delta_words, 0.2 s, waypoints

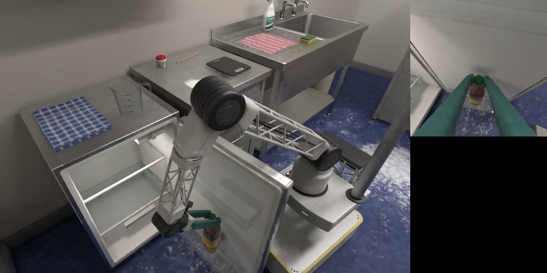R 33 1159 735, 44 74 51, 76 0 -65, 39. Camera 1414, 0 63 77, 100 0 0

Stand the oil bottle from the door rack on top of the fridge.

R left 9 up 5 near 8 ccw 1 close 10
